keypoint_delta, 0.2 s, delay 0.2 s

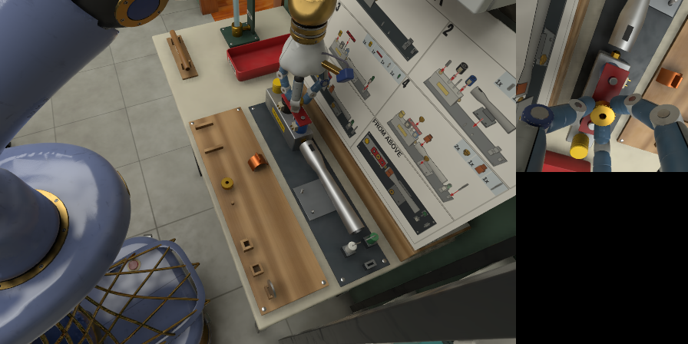R 93 484 453, 2 100 -6, -97 1 -25, 20, tips 0 -17 146, 15 9 146, -16 9 146. Base. Camera 593, 2 87 50, 100 -2 0

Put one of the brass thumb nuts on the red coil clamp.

R503506493479501509509500517t500511495i486491492m515491492
